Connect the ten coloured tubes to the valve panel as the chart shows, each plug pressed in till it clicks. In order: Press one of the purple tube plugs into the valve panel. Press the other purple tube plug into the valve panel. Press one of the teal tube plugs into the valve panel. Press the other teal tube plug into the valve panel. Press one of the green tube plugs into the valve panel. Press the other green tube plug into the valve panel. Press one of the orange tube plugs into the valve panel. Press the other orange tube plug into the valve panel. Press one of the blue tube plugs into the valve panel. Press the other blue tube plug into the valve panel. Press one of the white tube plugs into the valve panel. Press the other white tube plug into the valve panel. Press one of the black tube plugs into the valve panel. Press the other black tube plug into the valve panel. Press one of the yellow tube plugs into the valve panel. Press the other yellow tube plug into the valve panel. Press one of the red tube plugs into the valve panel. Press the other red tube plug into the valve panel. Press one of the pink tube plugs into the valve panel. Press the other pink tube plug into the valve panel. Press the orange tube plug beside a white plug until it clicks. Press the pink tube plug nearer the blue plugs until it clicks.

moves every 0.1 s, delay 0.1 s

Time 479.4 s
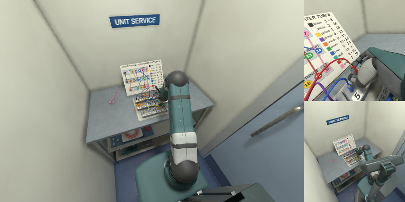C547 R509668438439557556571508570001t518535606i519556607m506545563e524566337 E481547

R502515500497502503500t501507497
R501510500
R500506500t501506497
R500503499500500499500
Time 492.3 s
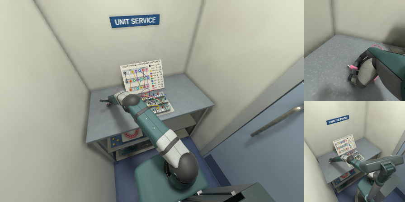C547 R389685407449586493486500599001t518535605i519556607m506545563e473594329 E481547

R500496500t501506498i502492496
R500483500t501508496i502490494
R501467500t501506497i502492495
R506450502502499499500t500503499i500495498m500500499
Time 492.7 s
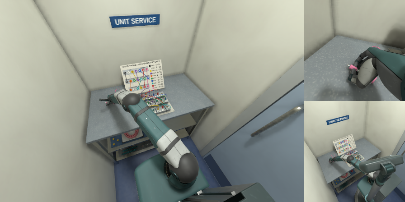C547 R390681407449586493486500599001t517535606i519556607m506545563e474592328 E481547

R516442504504498497500t500502499i500496498
R530445507507496494500t500503499
R543454510509494491500i501495497
R551460512511493489500i501494496
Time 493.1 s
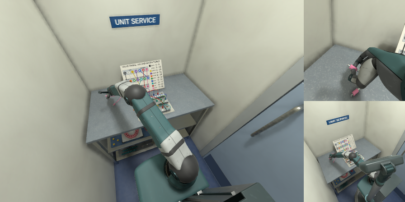C547 R399659410454589497481493598002t517534606i518557608m506545562e480576325 E481547

R554463513512492488500t501505498i502493496
R555464513512492487500t501506497i502492496
R555464513511493486500t501508496i502491495
R555465513511493486500t501509495
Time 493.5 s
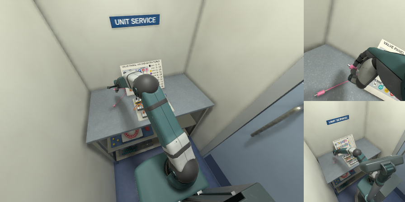C547 R421644415469595509469481593001t517534606i520556607m506545562e492561321 E481547

R555465514511494486500i501491494
R556467514510494485500t501510495i501489494
R558472514510494484500
R561481515511494483500
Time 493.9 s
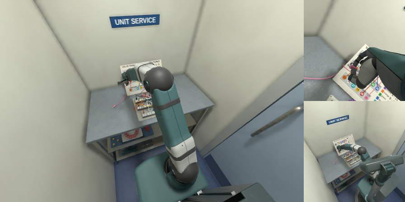C547 R444630421487597522456474586001t517535605i520556607m506545562e503551316 E481547

R563489516511494483500t502509497i501491495
R564496516510495482500t502507497i500492495
R565499516510495481500t502508497i500491495
R566501516509495480500t502507497i499492495
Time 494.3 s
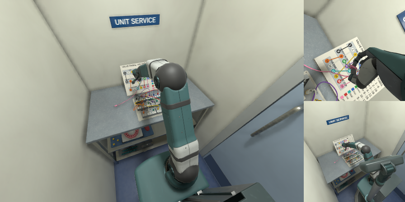C547 R470625428508592537443474578001t517535606i521556608m506545562e512546313 E481547

R566501516509495479500t502506498i500493497
R565501516508495479500
R565502516507496479500t501507497i500492496
R566503516507496479500t501506497i501493496
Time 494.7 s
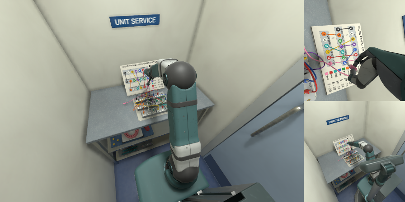C547 R497625435531581550431483570002t518534606i519556608m506545562e519545313 E481547

R563508515506496479500t500505498i500495497
R552521512504497483500t501506497i501494496
R538535509503498488500t501507497i501492495
R521546505502499493500t501508496
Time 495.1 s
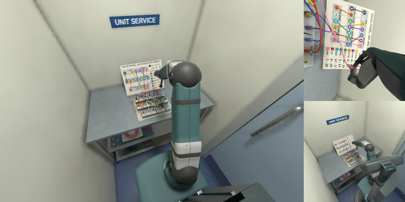C547 R521631441548566557425498566002t518534606i519556608m506545562e524547318 E481547

R508551502t500507497i501493496
R502553500t500505498i501494497
R501550500i501495497
R500541499
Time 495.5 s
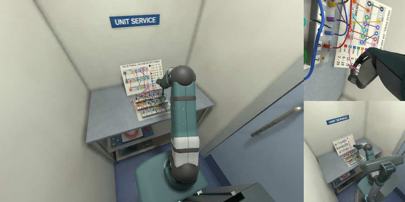C547 R524652442550564558424500566002t518534606i519556608m506545562e525556327 E481547

R500529499
R499515499
hold
R500500500
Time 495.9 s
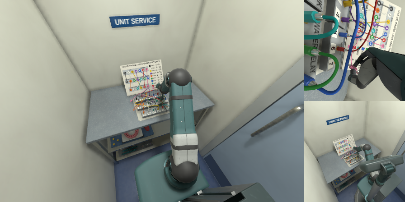C547 R524662442550564558424500566002t518534606i519556608m506545562e525562333 E481547

hold
hold
hold
hold
